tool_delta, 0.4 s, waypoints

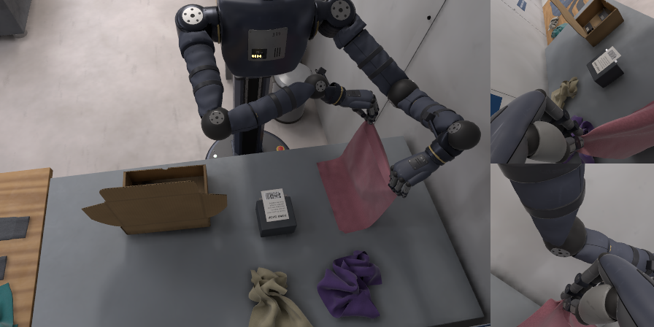R 418 905 694, 51 83 -21, 86 -50 8, 0, tips 14 42 124, 22 50 126, 5 49 126, -12 47 122, -28 49 109. L 454 902 447, 3 99 -15, 96 1 27, 0, tips 16 -39 125, 21 -51 126, 3 -46 125, -13 -47 122, -28 -49 109. Base. Camera 1196, 2 87 49, 100 -3 0

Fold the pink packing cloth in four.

R516512552491509507500t505533482i497480490m500489494l500500500 L501539541492507500500t504465482i498521490m501509495r500500500l500500500 B500500500
